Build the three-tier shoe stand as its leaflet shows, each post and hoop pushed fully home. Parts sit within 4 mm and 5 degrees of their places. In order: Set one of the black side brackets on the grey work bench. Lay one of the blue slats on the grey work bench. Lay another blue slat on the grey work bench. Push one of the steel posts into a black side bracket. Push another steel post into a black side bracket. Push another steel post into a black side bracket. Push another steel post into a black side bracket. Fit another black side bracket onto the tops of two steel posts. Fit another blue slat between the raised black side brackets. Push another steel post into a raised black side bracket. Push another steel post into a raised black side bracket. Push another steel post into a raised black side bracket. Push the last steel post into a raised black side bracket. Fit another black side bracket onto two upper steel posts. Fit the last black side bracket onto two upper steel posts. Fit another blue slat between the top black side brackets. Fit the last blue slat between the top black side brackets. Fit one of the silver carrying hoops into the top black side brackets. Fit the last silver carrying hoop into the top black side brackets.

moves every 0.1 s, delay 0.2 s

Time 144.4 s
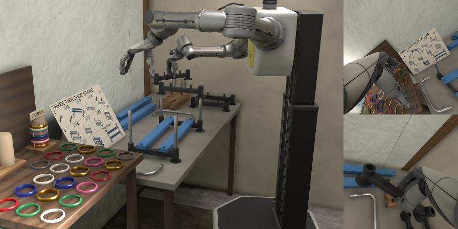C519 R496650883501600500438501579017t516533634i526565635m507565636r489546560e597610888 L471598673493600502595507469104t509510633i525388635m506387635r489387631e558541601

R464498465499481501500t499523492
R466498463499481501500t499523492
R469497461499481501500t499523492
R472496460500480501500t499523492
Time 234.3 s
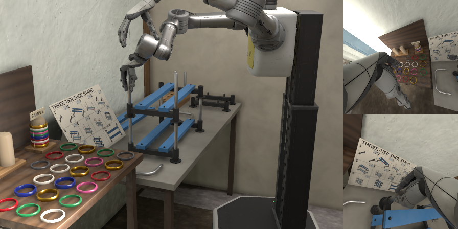C519 R456626720500600500428500569007t516536634i526558635m508560635r489546560e511559783 L475561644514599504596486525104t509510633i525388635m506387635r489387631e563529602

Rt500516494
Rt500510498i498496499m499495498
Rt500502500i500499500m500499500
Rt500499500i500501500m500501500
hold
Ri500501500m500501500
Rt500499500i500501500m500501500
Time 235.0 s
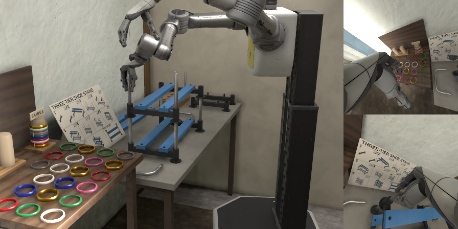C519 R456626720500600500428500569011t516534634i526559635m507562635r489546560e511559783 L475561644514599504596486525104t509510633i525388635m506387635r489387631e563530602

Rt499496500i500504500m500504500
Rt499492500i501512499m500511499r500498504
Rt499492500i500513500m500512500r500499506
R501499501t499496500i499509500m500507500r500500507
Rt500500501r500499506
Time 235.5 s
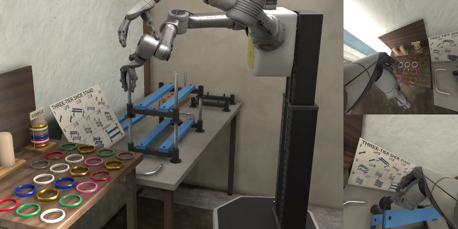C519 R456626720500600500428500569028t515527634i527570635m507572635r489545563e511559783 L475561644514599504596486525104t509510633i525388635m506387635r489387631e563529602

Rt500502500r500499505
Rr500499503
hold
Rm499499500
